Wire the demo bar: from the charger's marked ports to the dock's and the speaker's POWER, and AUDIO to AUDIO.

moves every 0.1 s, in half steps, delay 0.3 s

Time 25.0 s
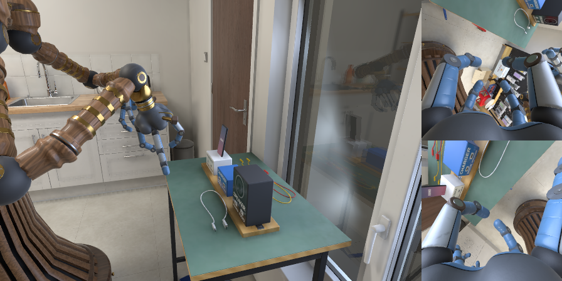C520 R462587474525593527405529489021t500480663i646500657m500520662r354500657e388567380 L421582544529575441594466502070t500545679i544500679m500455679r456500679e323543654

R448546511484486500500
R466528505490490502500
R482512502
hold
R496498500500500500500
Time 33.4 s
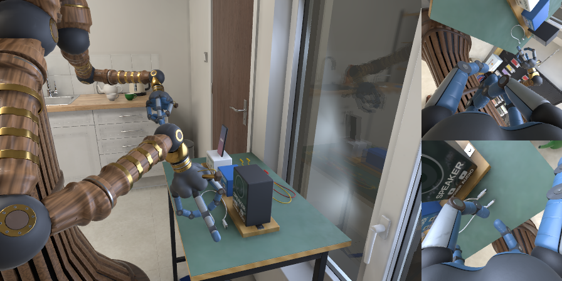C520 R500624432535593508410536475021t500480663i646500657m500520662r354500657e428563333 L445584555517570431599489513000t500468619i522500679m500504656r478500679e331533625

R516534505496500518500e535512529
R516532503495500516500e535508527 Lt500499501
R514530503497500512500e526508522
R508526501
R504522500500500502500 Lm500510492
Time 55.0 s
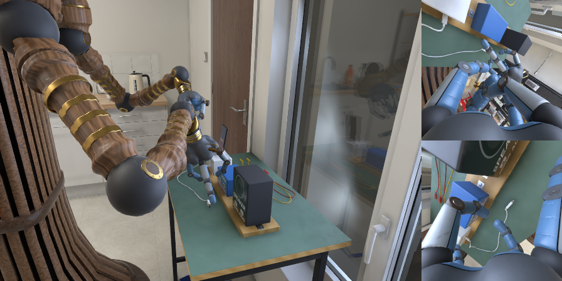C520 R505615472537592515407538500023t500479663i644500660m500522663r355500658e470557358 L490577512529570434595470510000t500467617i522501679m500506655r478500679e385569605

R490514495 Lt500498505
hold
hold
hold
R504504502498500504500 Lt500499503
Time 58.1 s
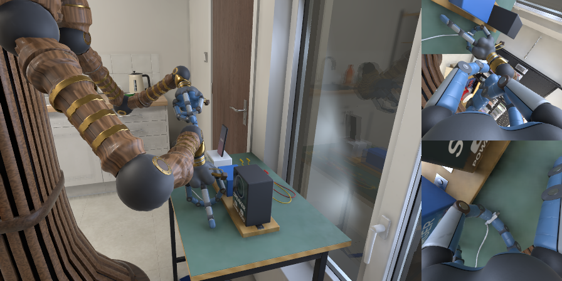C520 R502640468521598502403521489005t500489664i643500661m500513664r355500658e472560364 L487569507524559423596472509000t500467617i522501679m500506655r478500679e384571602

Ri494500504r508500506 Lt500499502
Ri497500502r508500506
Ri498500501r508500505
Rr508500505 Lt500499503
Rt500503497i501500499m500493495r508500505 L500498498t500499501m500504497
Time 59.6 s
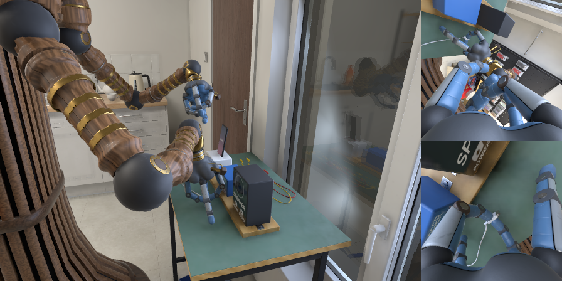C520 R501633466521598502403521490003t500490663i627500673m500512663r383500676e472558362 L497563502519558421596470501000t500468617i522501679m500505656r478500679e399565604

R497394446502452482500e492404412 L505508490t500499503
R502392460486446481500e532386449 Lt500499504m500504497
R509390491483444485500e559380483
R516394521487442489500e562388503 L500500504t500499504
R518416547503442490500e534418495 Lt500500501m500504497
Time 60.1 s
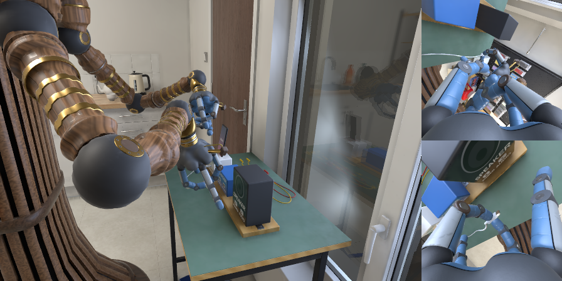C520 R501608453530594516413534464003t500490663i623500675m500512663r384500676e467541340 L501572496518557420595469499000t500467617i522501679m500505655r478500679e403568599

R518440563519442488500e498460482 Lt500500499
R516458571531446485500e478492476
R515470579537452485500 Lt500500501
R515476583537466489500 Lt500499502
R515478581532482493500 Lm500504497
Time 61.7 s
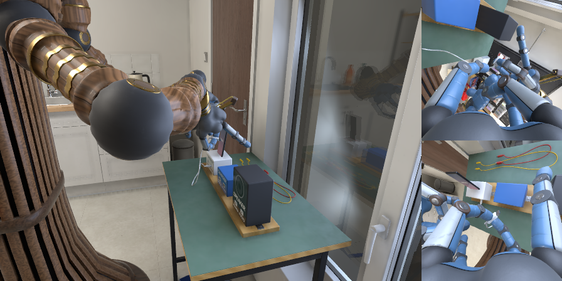C520 R509579483525576560468565431003t500490663i623500675m500512663r384500676e477521338 L501572496518557420595469499000t500468617i522501679m500505656r478500679e403568599

Lt500499504
Lt500499505
Lt500499504m500504497
L498500496m500510492
L499502492502498502500t500500502m500510492
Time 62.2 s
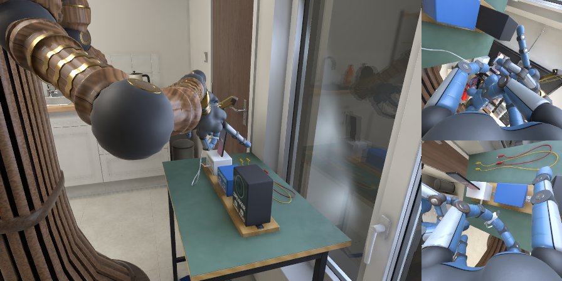C520 R509579484525576560468565431003t500490663i623500675m500512663r384500676e477521338 L501572496518557420595469499000t500467617i522501679m500504656r478500679e402568599

L501504484504498502500
L502508478504498502500t500499503m500510492
L502510474504496502500t500499504
L502510474504496502500
L502510478
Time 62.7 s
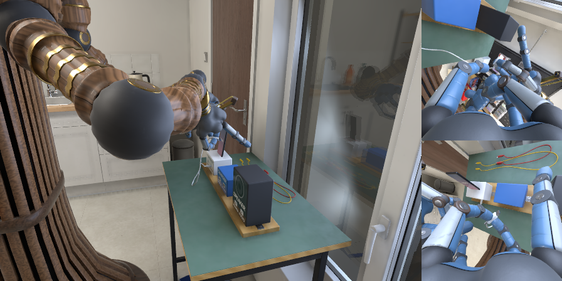C520 R509579484525576560468565431003t500490663i623500675m500512663r384500676e477521338 L502573494518559421595470499000t500467617i522501679m500505655r478500679e404568599

L500510482502498500500t500499505
L501510486
L499506490t500499502
L499504494
hold
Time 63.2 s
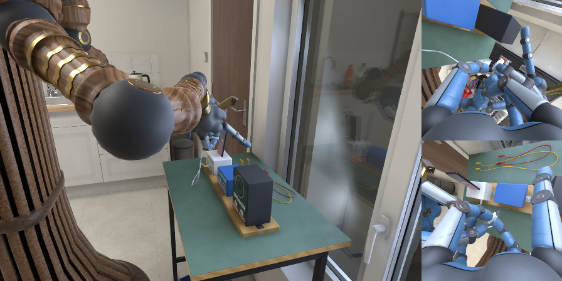C520 R509579484525576560468565431003t500490663i623500675m500512663r384500676e477521338 L503576488519561424596471501000t500467618i522501679m500505655r478500679e408568597

Lt500499503m500510492
Lt500499504
hold
Lt500499505i492499500r508500500
hold
Li492500499r508500499
Lt500499502i491500498r508500499
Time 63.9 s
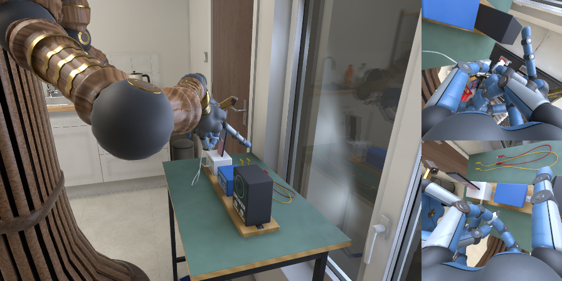C520 R509579484525576560468565431003t500490663i623500675m500512663r384500676e477521338 L503577487520561424596471501000t500467617i522500679m500506655r478500679e408569596

Li492500498r508500499
Lr508500499
Lt500499503i494500498r508500498
Li492501496r511501495
R496498502 Lt500498504i489501494r514502492
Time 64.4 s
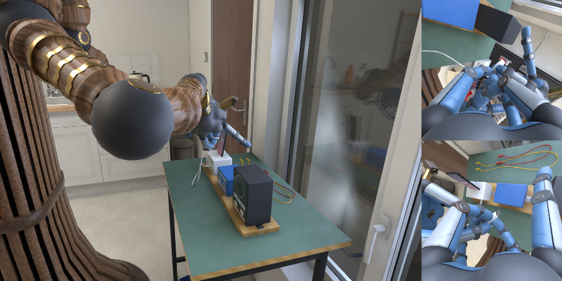C520 R509579484525576560468565431003t500490663i623500675m500512663r384500676e477521338 L503577487520561424596471501000t500467617i511500679m500506655r487499680e408569596

Li487501492r515502491
R496498500 Li485501491r514503492
Lt500499505i484501490
hold
Rt500503498i503500498m500495497
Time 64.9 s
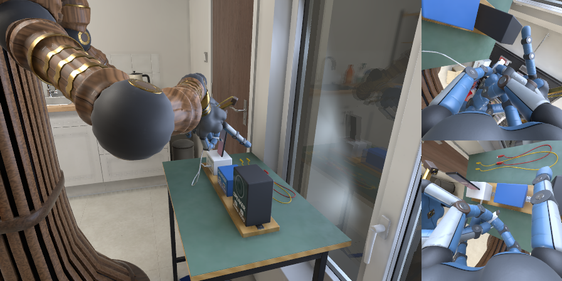C520 R509579484525576560468565431003t500489663i623500675m500512663r384500676e477521338 L503577487520561424596471501000t500467617i510500679m500506655r489500680e408569596

Rt500500499i501500500m500499500
Rt500499500m500501500
Rt500499499m500502499
Rt500498499m499502499
Rt500497499m499503499r498500499
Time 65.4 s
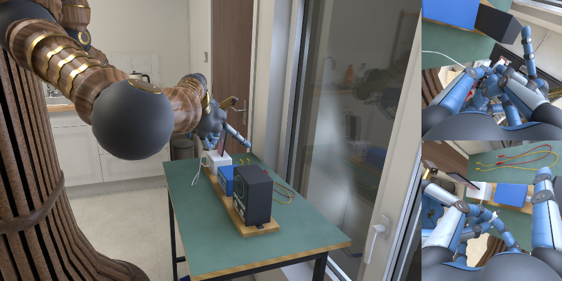C520 R509579484525576560468565431005t500488663i622500675m501512663r384500676e477521338 L503577487520561424596471501000t500467617i510500679m500505655r489500680e408569596

Rt500491500i512500492m500508500r486500492
Rr480500488
Ri517500488r482500489
Ri513500490r488500492
Rr492500495
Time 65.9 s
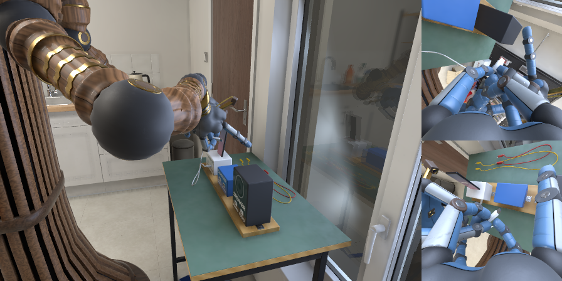C520 R509579484525576560468565431017t500481663i629500671m500518662r376500673e477521338 L503577487520561424596471501000t500467618i510501679m500505655r489502680e408569596

Ri505500495r493500495
Rr494500495
Ri504500496
R496496496i505500496r497500498e496506496
R495490486
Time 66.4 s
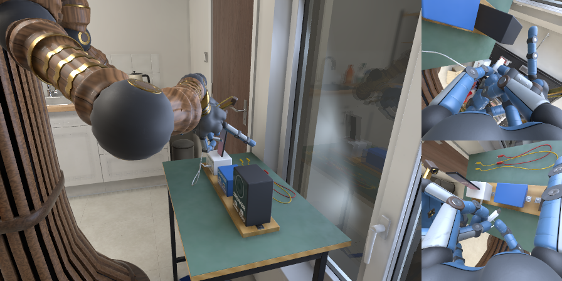C520 R509579484525576560468565431024t500478663i642500661m500522663r358500661e477521338 L503577487520561424596471501000t500467617i510501679m500506655r489502680e408569596

R494488472i504500496 L496498500
R494488460
R499490444492504499500 L494500503
R503494425476508500500 L488502505
R509498415458512502500 L481512516506498499500
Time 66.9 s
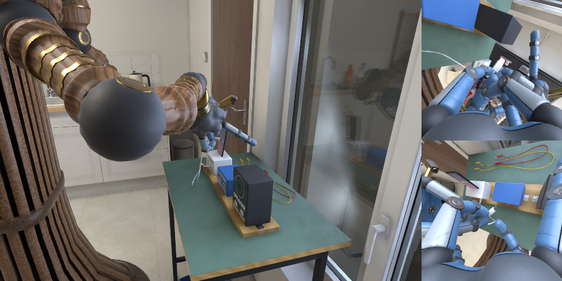C520 R508578479525576560468565431024t500478663i645500658m500522663r354500657e475521335 L503577487520561424596471501000t500467618i510501679m500505655r490502680e408569596

R516502412446516501500e552404525 L474530528516492499500
R519502424456528506500 L469550535530482497500
R517502446483546512500 L471566535544472498500
R515504465503558514500 L474574526552466499500
R514504475513560515500 L478578518554464497500
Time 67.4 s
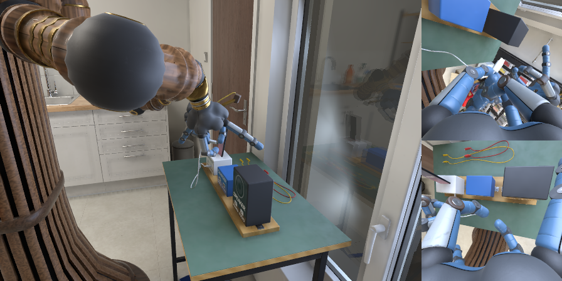C520 R512578457530590532460542419024t500478663i646500657m500522663r354500658e476503332 L499582491524567430595470503000t500467617i510501679m500506655r490502680e404570597

R513504483515560515500 L481584510556462495500
R513504487517560513500 L484586499556460495500e559520441
R513504491519560512500 L489586489552462493500e565526422
R515506493519560512500 L496586476545468492500e564528410
R516506497519558514500 L508576473534478495500e551520421
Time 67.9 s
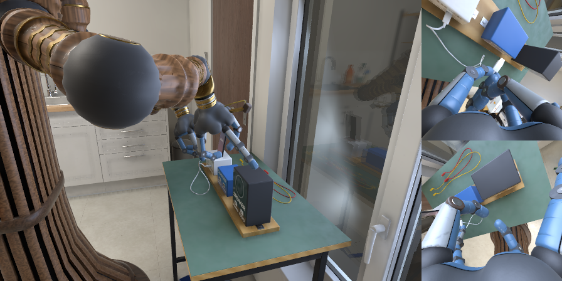C520 R516579448531593521419537455024t500478663i646500657m500522663r354500658e475508331 L494605498540589478591463518000t500467618i510501679m500505655r490502680e405570596

R514506501521558514500 L519560482518490496500e532512449
R515504507521558512500 L524538494
R513506511519558512500 L514518501
R513506513519558514500 L506506501
R513508511519558514500
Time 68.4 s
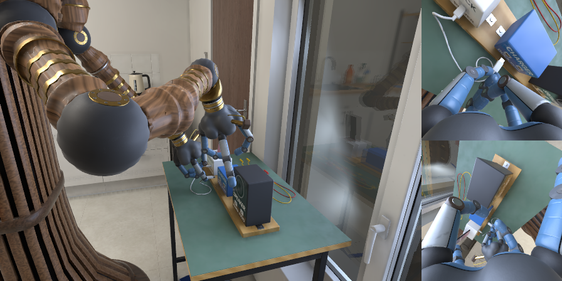C520 R521581447530593522405528514024t500478663i646500657m500522663r354500658e470524332 L497625494545588513585453524000t500467617i510501679m500506655r490502680e418576578

R511508511519558514500 L498500500500500500500
R511508513517558515500
R509508515517560515500
R507510515515560515500 L498498502
R507510515515560513500
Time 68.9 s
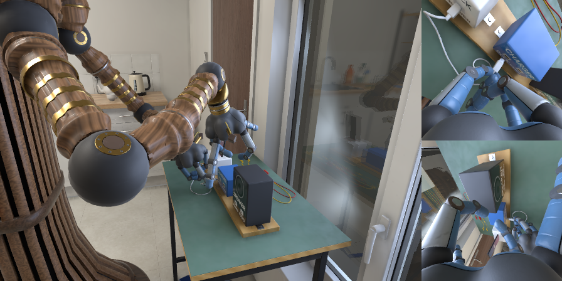C520 R525583450529593523425507566024t500478663i646500657m500522663r354500658e467539338 L499626494545588513585453524000t500467618i510501679m500505655r490502680e419576577

R507510515515560513500
R507512515513558513500
R505516516513556513500
R506522518511546509500
R508532519506526503500
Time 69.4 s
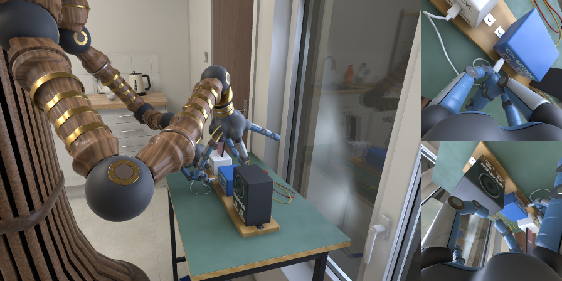C520 R528586453528594521474487596024t500478663i646500657m500522663r354500658e466553349 L499626494545588513585453524000t500467617i510501679m500506655r490502680e419576577

R506534518502510500500
R501528510
R498520504
R498512500500500500500
R496510502
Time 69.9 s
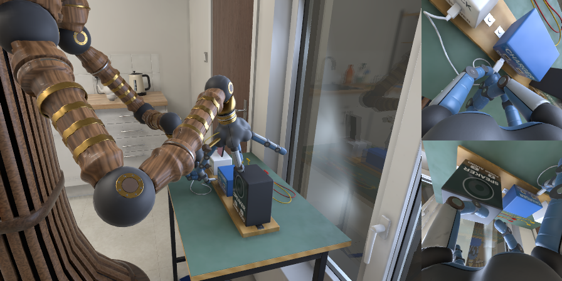C520 R530594457528594519503479598024t500478663i646500657m500522663r354500658e464563358 L499626494545588513585453524000t500467617i510501679m500505655r490502680e419576577

R496508504t500497503
Rt500496504
hold
Rt500495505
Rt500495506
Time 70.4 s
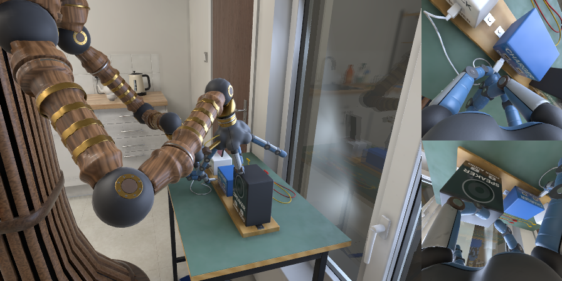C520 R530596457528594518503480598022t500481660i646500657m500522663r354500658e463563358 L499626494545588513585453524000t500467618i510501679m500505655r490502680e419576577

Rt500494506 L502500500504502500500
Rt500494506 L504500500508502497500
Rt500493506 L506500499510502497500
Rt500493507 L504498500510504497500
Rt500492507 L504498500508504497500
L504500502
Rt500491508 L504500502502500500500
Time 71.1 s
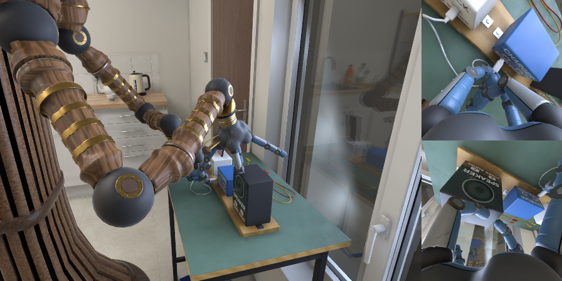C520 R530596457528594518503480598022t500481661i646500657m500522663r354500658e464563358 L500626494546587517585451520000t500467617i510501679m500506655r490502680e421575575

L504498504
Rt500491508 L506498503
Rt500490508 L506498503504500500500
Rt500490508 L504498502510500501500
L504498502t500499504i496499497r504499497
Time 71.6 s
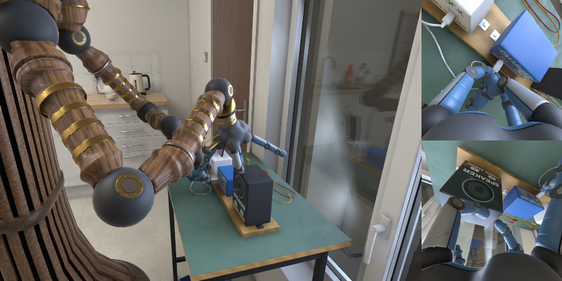C520 R530595457528594518503480598022t500480661i646500657m500522663r354500658e464563358 L501626494547586520585450517000t500467618i510501679m500505655r490502680e424574574

Rt500490508 L504498504496500498500i494500496r503499497
Rt500489509 L503500506486500497500i491500495
L501500508482500496500i489503494r506502496
L502498504t500499502i488504493r510504493
Rt500489509 L504498502504500500500i487506493r514505492
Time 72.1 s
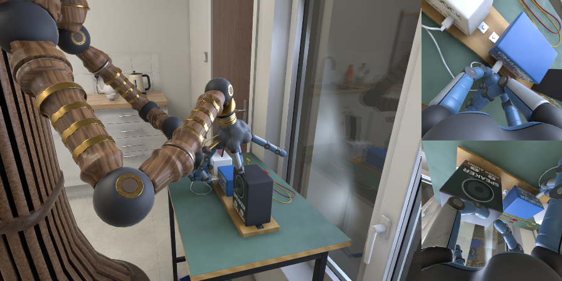C520 R530595457528594518503480598023t500480662i646500657m500522663r354500658e464563358 L502626495547586522585450515000t500467617i510498678m500506655r489498679e426574573

L504498500510500501500
Rt500489508 L504498500508500501500
hold
Rt500488509 Lt500498504i499500499r506500497
Lt500498505r510500496
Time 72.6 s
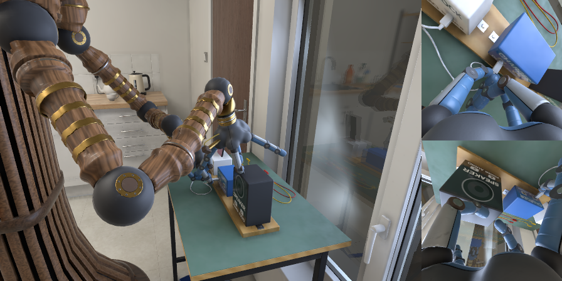C520 R530595457529594518503480598023t500479663i646500657m500522663r354500658e464563358 L502626495548586518585450517000t500467617i508500678m500506655r488500679e424574575

Rt500488509 L505500506i498501498r511500495
L507498505i495503497r512503495
Rt500487509 L508496505t500499503i492505496r514505493
L511496507t500499502i489508494r515507491
L515498509
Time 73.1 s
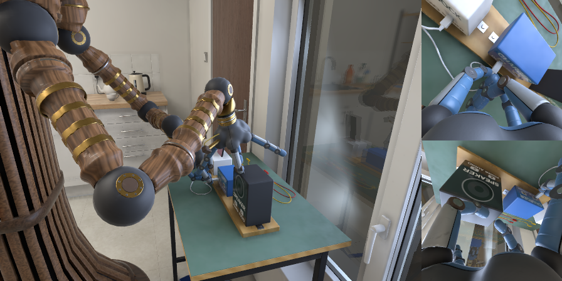C520 R530595457528594518503480598023t500479663i646500657m500522663r354500658e464563358 L503626495547586519585450517000t500467618i510498678m500505655r489498679e425574575

L515498509
Rt500487509 L517498511
L517500511t500499505i494503498r504504497
L517498511i492505497r504505496
Rt500486509 L515498509i489508496r506509496
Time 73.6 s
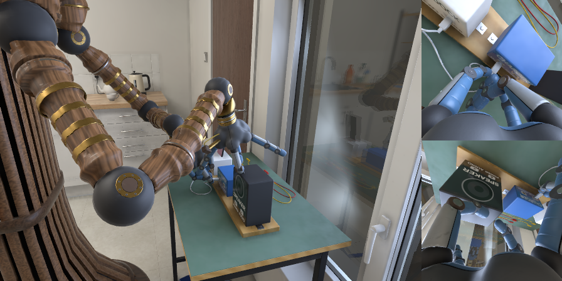C520 R530595458529594518503480598024t500479663i646500657m500522663r354500658e464563358 L504626495547586519585450517000t500467617i511499678m500506655r490498679e425573575

L509500507i489512494r510512493
L502502504t500499502i489512493r515512491
L498504500i490512493
L496504498e490508497
L496502500
